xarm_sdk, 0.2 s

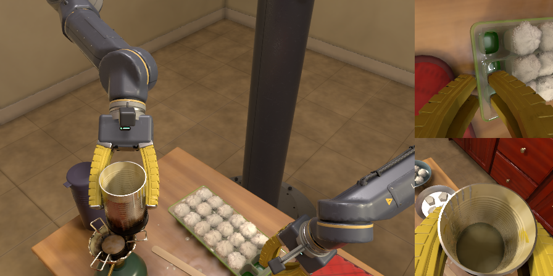R 708 45 250, 66 44 -61, 60 -80 6, 70. L 533 264 27, 3 -43 -90, -23 -88 41, 12. Camera 1011 404 781, -64 -41 -65, -55 84 1
right.set_servo_cartesian([708.5, 44.6, 250.0, 174.8, -52.1, 40.7])
right.set_gripper_position(539)
left.set_servo_cartesian([532.8, 263.8, 26.8, 155.7, -7.3, -11.4])
left.set_gripper_position(95)

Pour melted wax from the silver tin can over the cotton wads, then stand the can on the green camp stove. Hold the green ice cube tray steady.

right.set_servo_cartesian([733.6, 33.5, 245.0, 179.4, -54.9, 36.0])
right.set_gripper_position(464)
left.set_servo_cartesian([532.8, 263.8, 26.8, 155.8, -7.4, -11.5])
left.set_gripper_position(79)
